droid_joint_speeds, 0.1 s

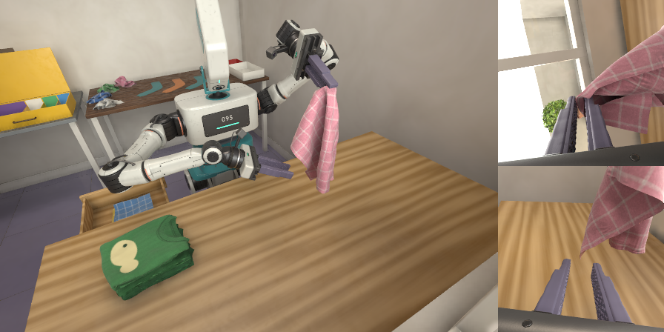R joints 88 41 -80 115 -95 33 8, 479 72 951, 32 86 -41, 94 -35 0, 33. L joints 140 41 -89 102 -102 76 -31, 547 145 1236, 92 -12 -38, -37 5 -93, 13. Torso joints 194. Base. Camera 1014 -312 1450, -74 34 -59, 45 89 -6

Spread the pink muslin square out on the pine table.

[-0.03, -0.07, -0.03, -0.06, -0.07, -0.03, 0.01, 0.74, 0.00, 0.00, 0.00, 0.00, 0.00, 0.00, 0.00, 0.95, -0.001, 0.000, 0.000, 0.00]
